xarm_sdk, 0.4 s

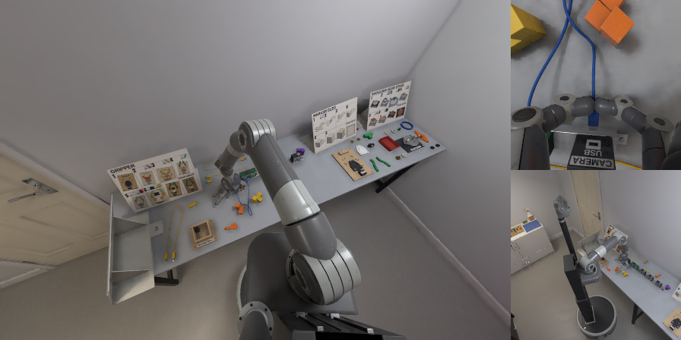R 513 305 38, -9 -11 -99, -43 90 -6, 0, tips 0 -14 157, 30 126 156, 0 8 159, -30 126 156. Base. Camera 11 159 1044, 56 2 -83, 4 -100 0
arm.set_servo_cartesian([512.5, 305.0, 38.0, -176.5, -7.2, -154.7])
arm.set_gripper_position(0)
arm.move_thumb(0.0, -13.6, 157.2)
arm.move_index(30.3, 125.8, 156.0)
arm.move_middle(0.0, 7.7, 159.4)
arm.move_ring(-30.3, 125.6, 156.1)
base.move(0.0, 0.0, 0.0)

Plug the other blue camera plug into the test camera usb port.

arm.set_servo_cartesian([518.2, 311.3, 43.0, -177.5, -7.5, -155.3])
arm.move_thumb(0.0, -11.0, 156.0)
arm.move_index(30.3, 125.9, 156.2)
arm.move_middle(0.0, 1.0, 155.1)
arm.move_ring(-30.3, 125.9, 155.6)
base.move(-0.1, 0.0, 0.0)
